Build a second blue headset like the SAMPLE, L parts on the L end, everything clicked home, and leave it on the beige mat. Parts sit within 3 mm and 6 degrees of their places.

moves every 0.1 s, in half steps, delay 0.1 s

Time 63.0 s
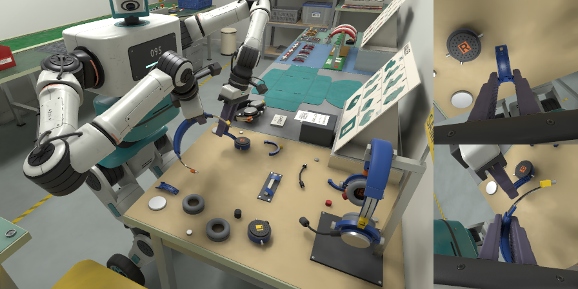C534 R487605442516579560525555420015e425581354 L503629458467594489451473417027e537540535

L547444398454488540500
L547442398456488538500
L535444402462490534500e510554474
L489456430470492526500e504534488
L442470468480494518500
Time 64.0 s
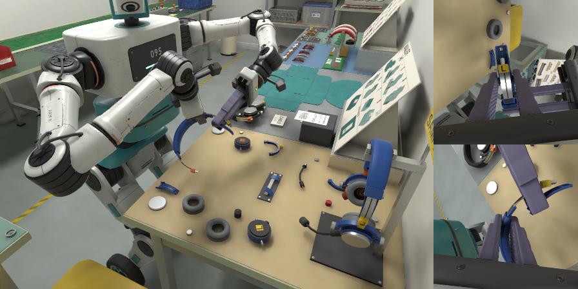C534 R487605442516579560525555420015e426581354 L496605433438554443486421441027e539558546

hold
L500500502
hold
hold
L500500502
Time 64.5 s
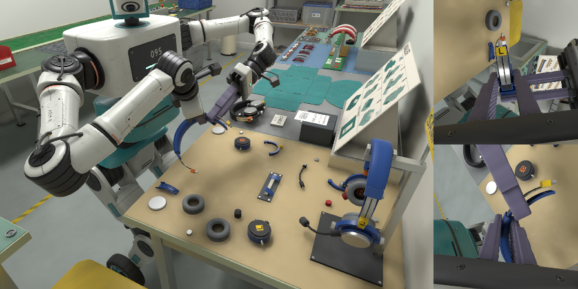C534 R487605442516579560525555420015e426581354 L493604436437554444486421440027e539557548

L498498504500500498500
L500496506
L502494506
L502494508
L500494508
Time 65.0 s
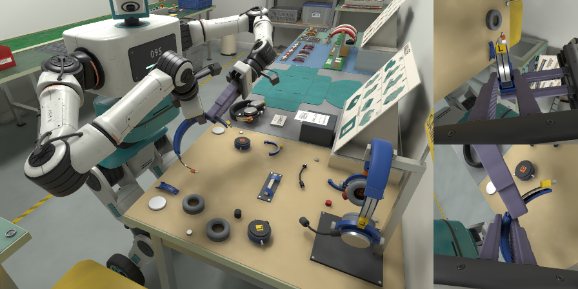C534 R487605442516579560525555420015e426581354 L493603437438554444485421440027e538556550

R498506494496500502500 L502492508
R496512486494502504500 L502490510500502502500
R494518476492504506500 L502486514500504502500
R492524470488506508500 L504482520500506504500
R492524470
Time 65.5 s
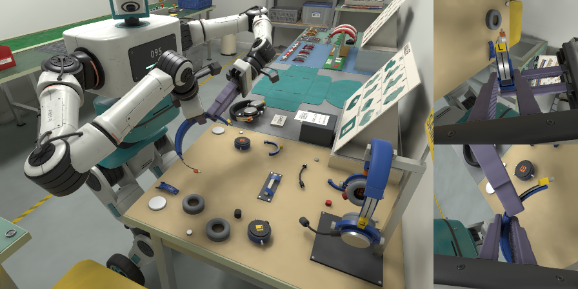C534 R486606441516580558525554420016e425581354 L493602439438554443485421441027e538556552

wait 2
L506486516
R494518480
R496512488496504506500 L506488514502502502500
R498506496498504504500 L506492512502500500500
R500500500500502504500 L504496506
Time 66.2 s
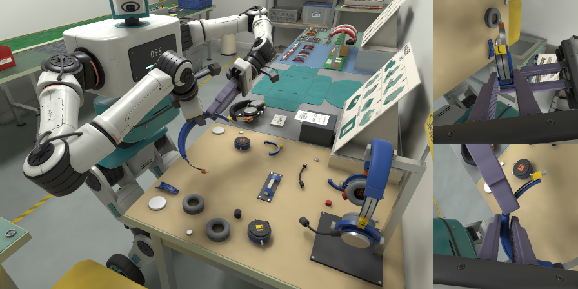C534 R486606441516580558526554420016e425581354 L493601439437554444485421441027e538556552

R502498502502502502500 L504500500500500500510
R502498502
hold
hold
L504498502
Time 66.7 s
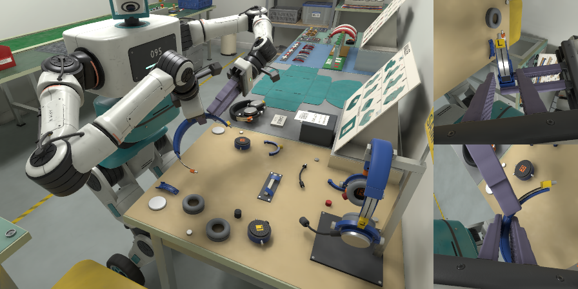C534 R487605442516579559525555420015e426581354 L494601439437554444485421441037e538556552

L526486516500502494500
L550478528498508484500
L568494513494520468500e500478494
L576518491492530452500
L568530477494538446500
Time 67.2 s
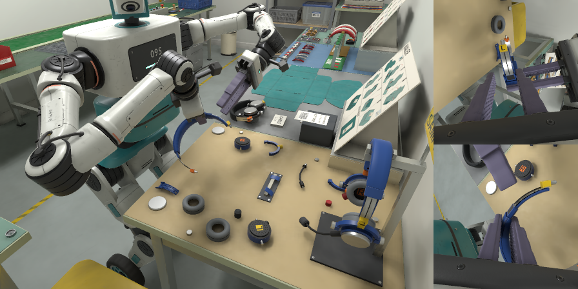C534 R487605442516579559524555420015e426581354 L504599443441561447471422444037e537554554

L556534474496540446500
L550534472498542448500
R502496504504500500500 L546534472500544450500
R514484522514506498500 L544532472502548454500
R528472544528512496500 L542532472504550456500
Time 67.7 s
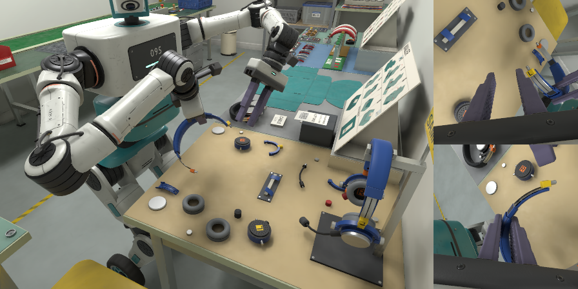C534 R487605443516578561524557421015e426582354 L521609435461586466416452474037e540548531

R536464556542518494500 L542534472506550458500
R538460558552520492500 L542536470508552460500e487484420
R538458556558520492500 L544538468510554462500
R538460554560520494500 L546542466514554464500
R538460554558518496500 L548554464518554468500
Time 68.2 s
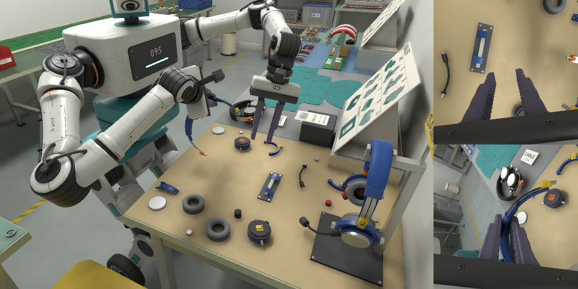C534 R496596456530548582517582445015e423593357 L531617428482597485402484515037e537545512

R538460554554514498500 L548562462518550472500
R534464548544510498500e510552536 L536564472510532482500
R526472538530506498500 L522556482502512492500
R514484524514504498500 L512534492
R504496508504502500500
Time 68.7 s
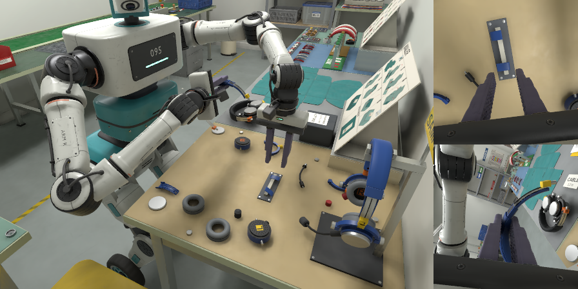C534 R506585471541507591516598486015e423609366 L542634419500600500412500548037e531553492

hold
hold
L500526500
L500552500
L498552500
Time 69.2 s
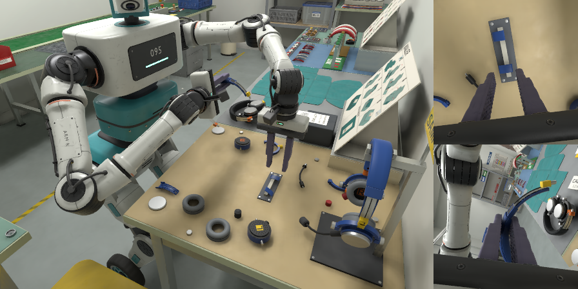C534 R506585471542506590515598486015e423609366 L542638419500600500412500547037e532556492

L500534498
L500516500
hold
L500500500
L500500498500500500463
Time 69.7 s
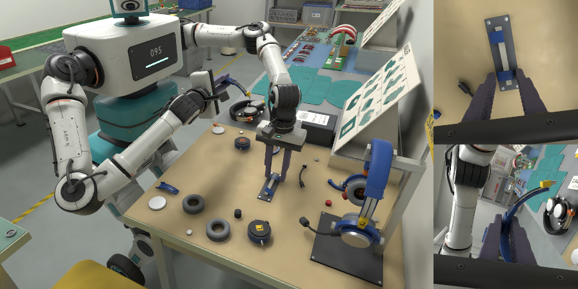C534 R506585471542506591515598486015e423609366 L542645419500600500412500547037e532559491

hold
hold
hold
hold
hold
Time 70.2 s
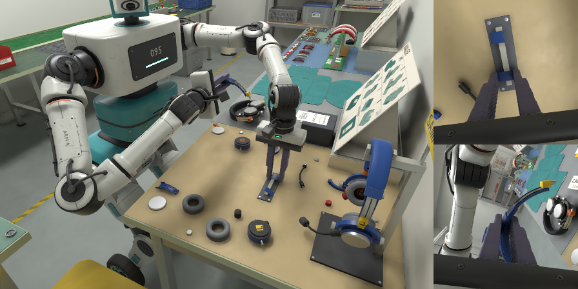C534 R506585471542506591515598486015e423609366 L542645419500600500412500547026e532559491

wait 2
L496468508500504502500
L490434518500512502500
L482412534502532506500
L474406546502550510500
L470410550500558512500
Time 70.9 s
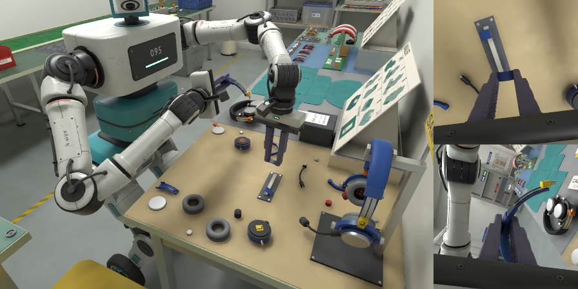C534 R506585471542506591516598486015e423609366 L539630424497600500422498562026e533552497

L470416550500562512500e508462548
L472422548498564512500e506468542
L472426546496564514500e504474540
L472428546496562514500e504482538
L472428546494562512500
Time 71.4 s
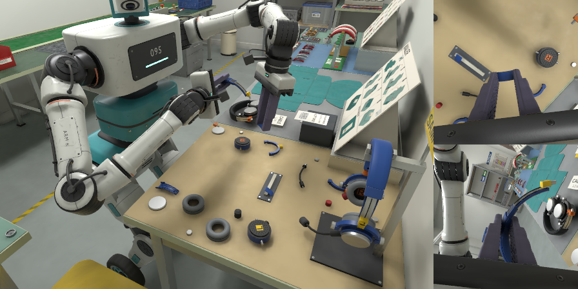C534 R506585471542506591515598486015e423609366 L531607437487599501470495595026e536542510

L470428548492562512500
L468424552492562514500
L464420558492560514500
L459420564490554512500
L453432568492540508500e496482550
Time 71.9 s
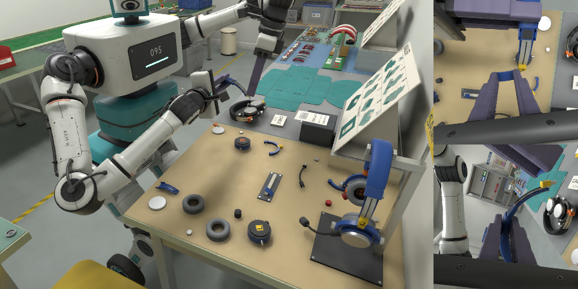C534 R506585471542506591515598486015e423609366 L521584454476597503532505594026e537538525

L449454566496524506500e494484550
L458494544500510504500
L474526522
L488526506
hold
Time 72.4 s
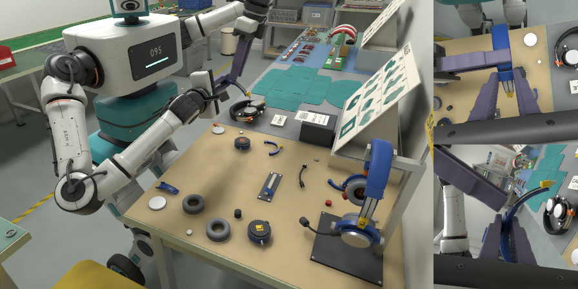C534 R506585471542506591515598486015e423609366 L512582464474597504543507590026e537537533

L500502500
hold
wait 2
L500504500
L498508500500498498500
L498508500
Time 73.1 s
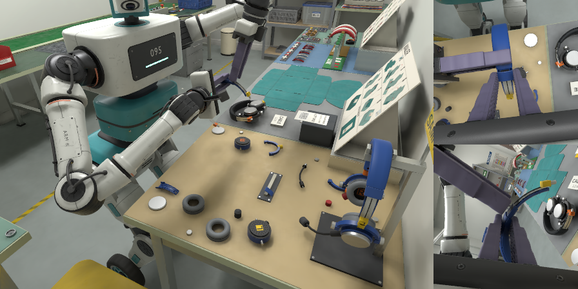C534 R506585471542506591515598486015e423609366 L512583464474597504542507590026e537538533

L498508500
L498506500
L500504500498500500510
L500502500498500500508
hold
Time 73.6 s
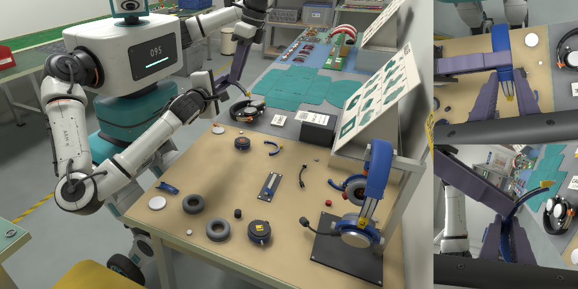C534 R506585471542506591515598486015e423609366 L511584464475597503542508591026e537539534

R500498500
hold
hold
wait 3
L502494500
L502488500
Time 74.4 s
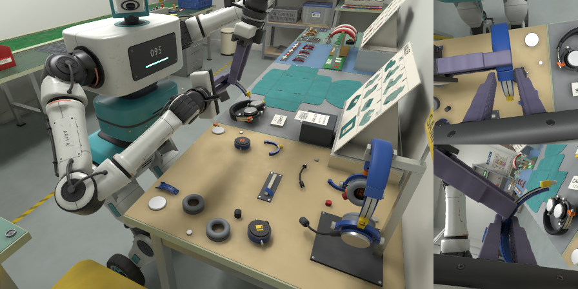C534 R506585471542506591515598486015e423609366 L512584464475597503542508591034e537539534

L502490498
hold
hold
L498502500500500500465
hold
L500500500
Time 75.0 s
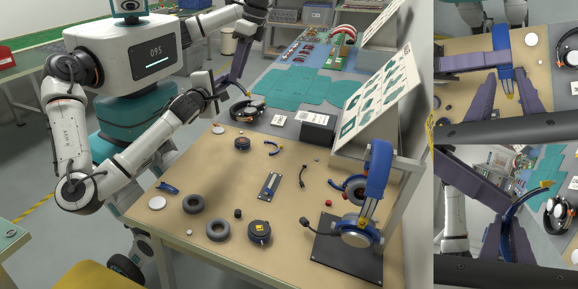C534 R506585471542506591515598486015e423609366 L512583464475597503542508591034e537538534

hold
hold
hold
hold
L500504500
L498508502
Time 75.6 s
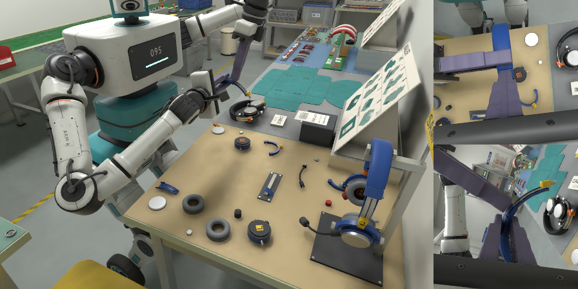C534 R506585471542506591515598486015e423609366 L512583464475597503542508591000e537539534

R502492500502500498500 L496512502502500500500
R504482498504502496500 L496514502
R506472496506504492500 L494518502
R508464496508504488500 L494524504
R510464496 L494526504
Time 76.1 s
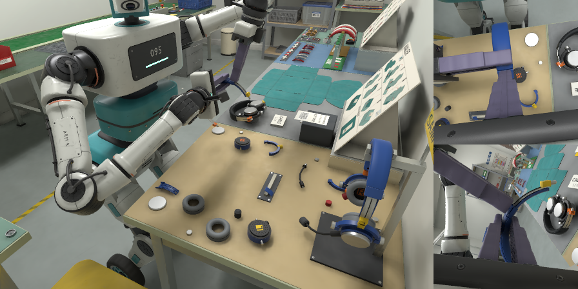C534 R506585471542506591515598487015e423609367 L512584464475597503541508591000e537539534

L494526504504502500500
hold
R508466496
R508468496 L494524506
R506476498504502492500 L496518504502500500500
R506486498500502494500 L498512502
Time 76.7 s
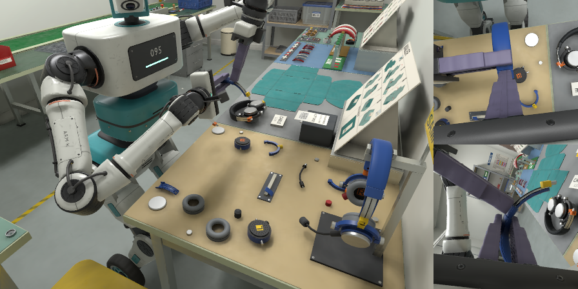C534 R506585471542505591515598488015e423610367 L511584464475597504542508591000e537539534

R504494498498500496500 L500504502500500500500
R502504496498500500500 L498498502
R508528480490502514500 L490490504500496496500
R516554462482502530500 L478484506502488492500e490474508
R520562452474504542500 L468500510504472486500
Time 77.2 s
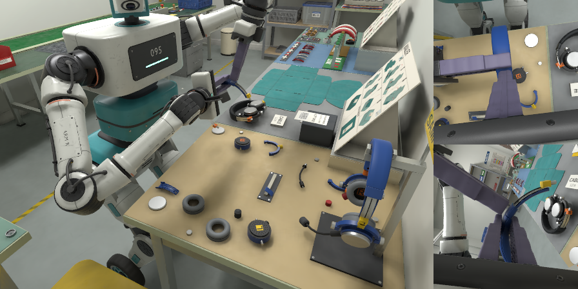C534 R507587469542510590511598483015e423608365 L511583465476597503540507591000e537538534

R520566450468510550500 L462524514506458478534
R520564450464514554500 L460534514504452476500
R518560452464518552500 L462534512500454478500
R518558454462522550500 L468530510500464482500
R516556456462524548500 L474524508500474488500
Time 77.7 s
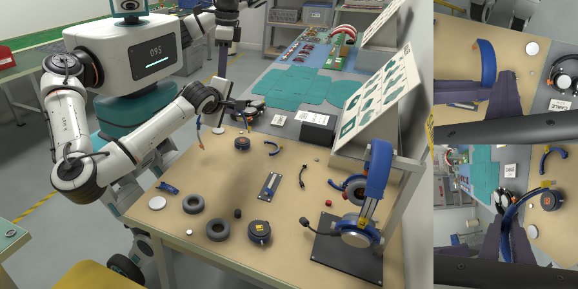C534 R513606454535558574460580456015e435587360 L500589468496600500502500600001e533529536

R516554458462526546500 L484514504500486494500e492484500
R516554458460528544500
R516554456458532540500
R516558454458534536500
R518564450456534534500
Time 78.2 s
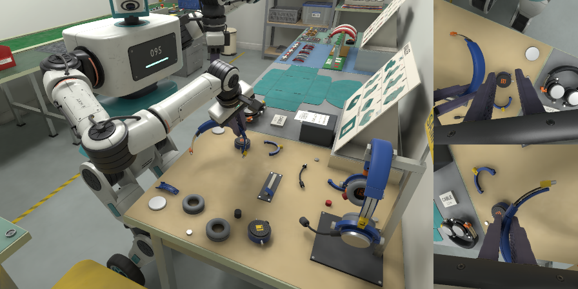C534 R517622442518591538421536451015e452573368 L497591469500600500493500600034e532527535

R518570448456534530500
R518580456464528522500
R514586466476518512500
R506570480488508504500
R500546494
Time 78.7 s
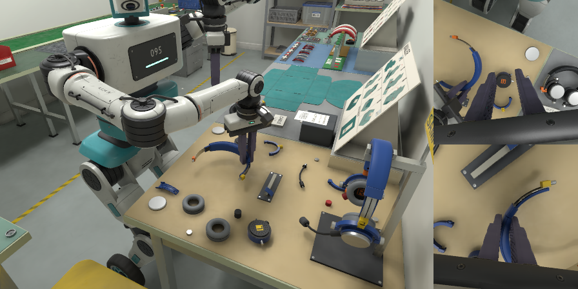C534 R521641431502600505406504466015e462572379 L497591469500600500493500600034e532527536

R500522500500500500500
hold
hold
hold
R500498500500500500513
hold
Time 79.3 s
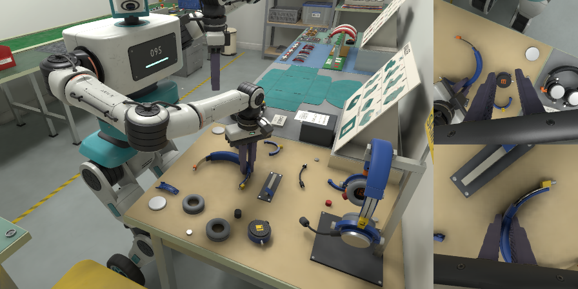C534 R522647430502600504406503467015e463575380 L497591469500600500493500600034e532527536

hold
hold
R498484498
R492454494
R474430482502494502511
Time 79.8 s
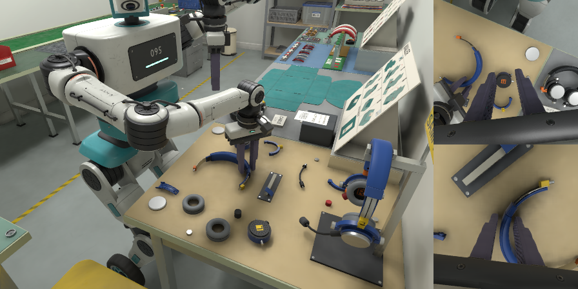C534 R521644430502600504406503467028e462574379 L497591469500600500493500600034e532527536

R448424466502484504500
R426432453502474506500
R412444447502466508500
R402456449502460508500 L500514492
R394464455504458508500 L500540476
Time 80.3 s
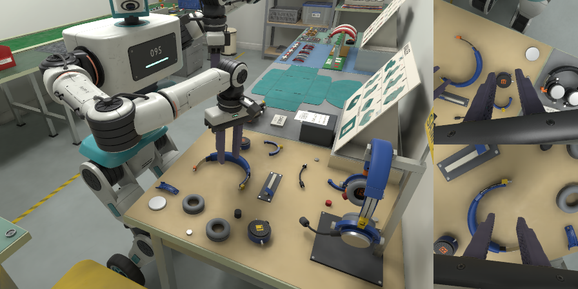C534 R503626418498600505415501447039e451566367 L497592469500600500493500600034e532527536

R390472463506458510500 L500566460
R386478473506458510500e426490461 L500584448
R382482483506460510500 L502594444498498500500
R382488493506464508500 L502596444
R396494499504472508500 L500598446e505540434
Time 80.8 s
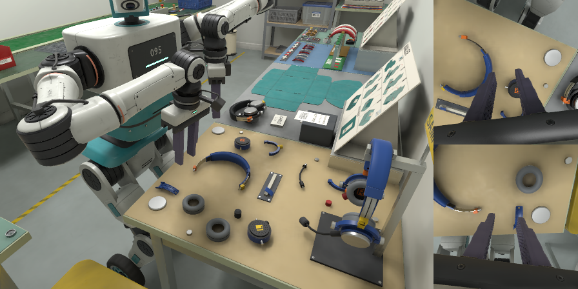C534 R472619411489599508442500419039e429563354 L497613457500600501493499600034e535534522

R420496505504482506500 L500596448e501540438
R448498506502490504500 L502586458e500540448
L502568472
R496500500 L502542484
L500518494
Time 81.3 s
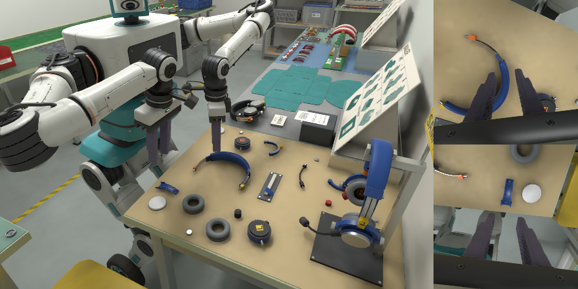C534 R457618411485599508452500412039e418564350 L497636446500600500493500600034e536546506

hold
hold
hold
L500526500500498500500
L500552500500498498500
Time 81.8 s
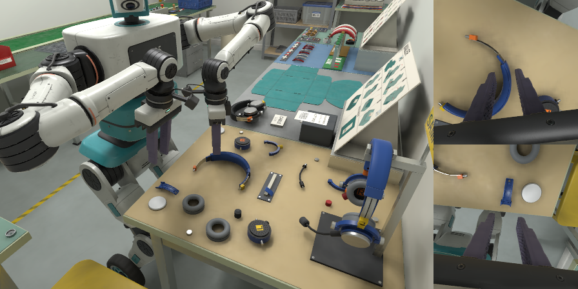C534 R457618411485599508452500412039e418564350 L497639445500600500492500600034e536548505

L498550500
L500534500
L500516500
L500506500
hold
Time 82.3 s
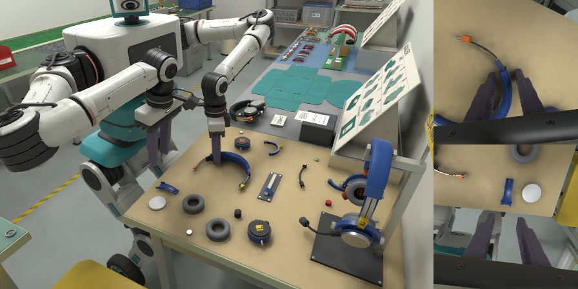C534 R457618411485599508452500412039e418564350 L497647445501600500492500600034e536552503

L500500500500500500466
hold
hold
hold
hold
hold
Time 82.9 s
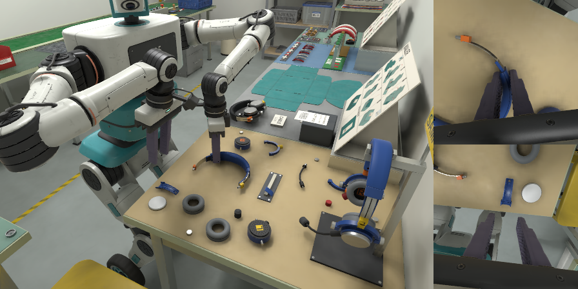C534 R457618411485599508452500412039e418564350 L497647445501600500492500600015e536552503

hold
hold
R502538500 L498472496498492502500
R502574498 L498446490496482506500
R500580500 L496438486494468514500
R498568502 L494442484490452520500
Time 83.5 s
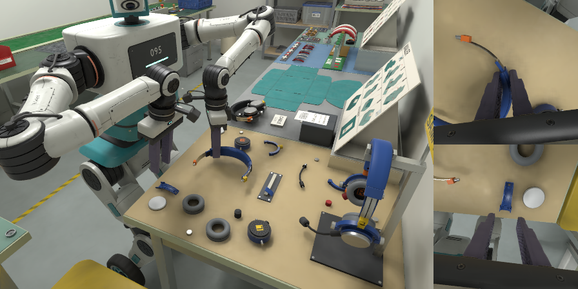C534 R457631411485598508452500412039e417570350 L496638443495600497478502597015e537549507

R498540502 L494450482490446522500e508490542
L494454482492446524500e506490540
Re498492498 L496456482494446526500
L496460484496446528500
L494462484500446530500
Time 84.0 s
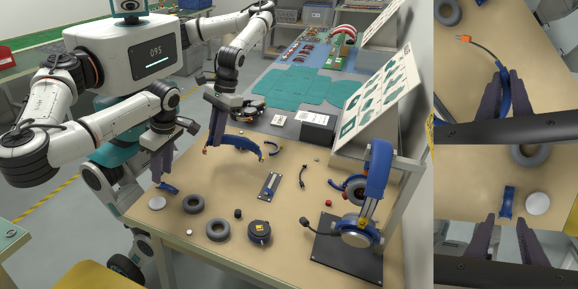C534 R457636411485599508452500412039e417572350 L495625439477596483432497573015e539547519

L494462482502448532500
L494460482502450532500
L494458482504450534500
L494454480506452534500
L494454478506456532500
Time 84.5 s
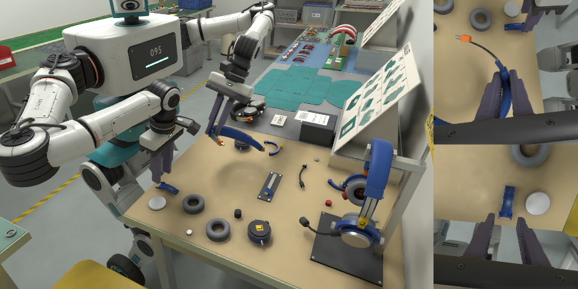C534 R457636411485599508452500412039e417572350 L493613434459586471411468532015e540549526

L494458480506464528500
L494464484506476520500
L498478490504488510500
hold
hold
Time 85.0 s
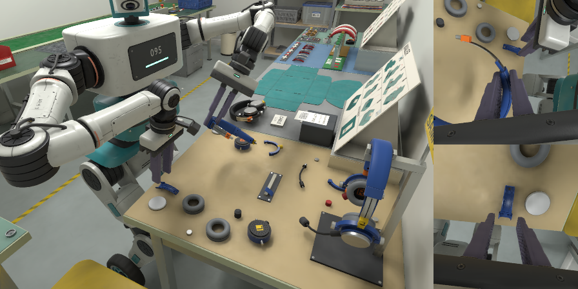C534 R457636411485599508452500412039e417572350 L492606430452581465412454512015e540549527

hold
R496528502502500500500
R494554504
R492552504
R494536504
R496518502500500500500
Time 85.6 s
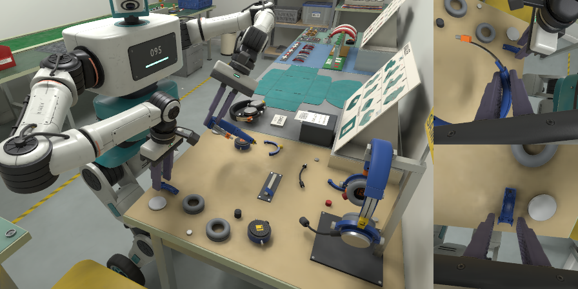C534 R456645412485598509452500412039e415577351 L492606430452581465412454513015e540549527

hold
hold
R500500500500500500461
hold
hold
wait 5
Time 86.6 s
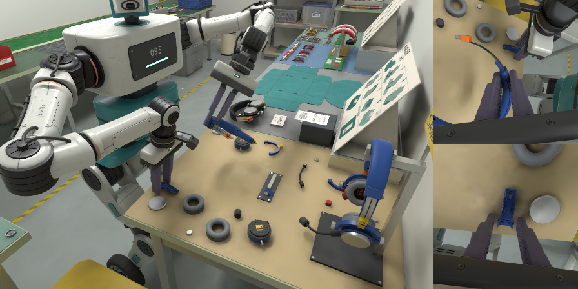C534 R456647412485598509452500412027e415577351 L492606430452581465412454513015e540549527

hold
hold
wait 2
R512472498502502498500
R530444494506504496500
R556434488514508488500
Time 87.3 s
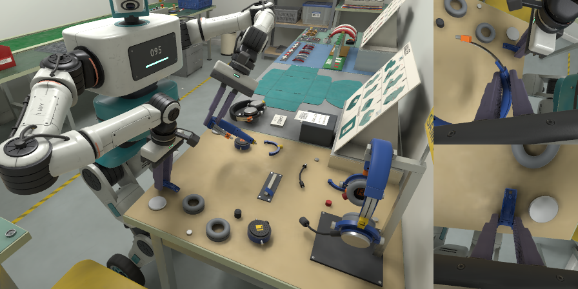C534 R458642412486599510451502413026e415576351 L492606430452581465412454513015e540549527

R580436483524512482500
R592438483532516476500
R598440483536520472500
R600444483540522470500e464500496
R602444481542522468500e470506498
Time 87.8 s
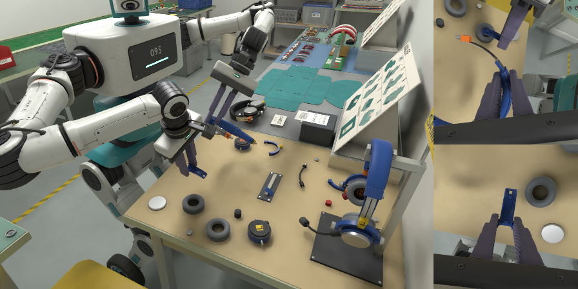C534 R484623407512591540443540428026e408572349 L492606430452581465412454513015e540549527

R602444481542520470500e484514500
R602444483542518472500
R604446489538518474500
R594450503534516478500
R544468540524510486500
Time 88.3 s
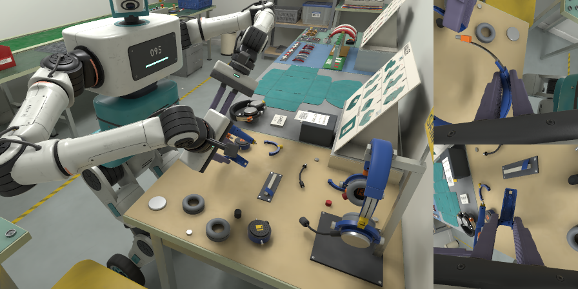C534 R509609404539566564447573457026e408576350 L492606430453581465412454513015e540549527

R493486576514506492500
R455492586506504494500
R437490579
R440488556e464482496
R454488534
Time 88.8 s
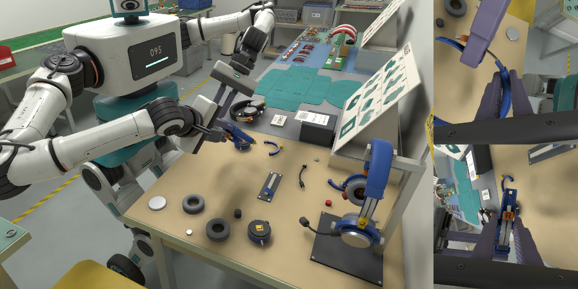C534 R502604423547557568450580467026e401577349 L492606430452581465412454513015e540549527

R476492514
R492498504 L500500500
hold
hold
R500500500502498498500
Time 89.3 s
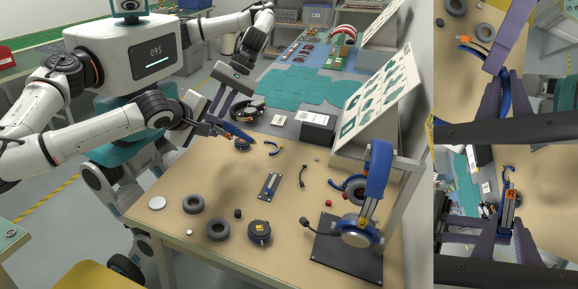C534 R499603425546557568450580467026e399576349 L492606430452581465412454513015e540549527

R498500500502498494500
R496498498
R492494498
R492494498
R492494498
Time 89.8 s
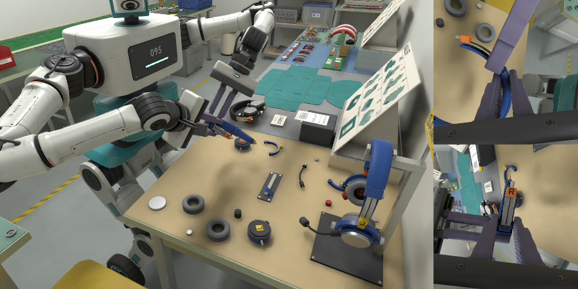C534 R497603425547555569453582467026e397576349 L492606430452581465412454513015e540549527

R490494496502498500500 L506504504502498498500
R488492498 L514510506504496496500
R486488496502496502500 L524518512506496494500e498490506
R480484496502494502500 L532522514508494492500
R480484494 L532522516510492492500
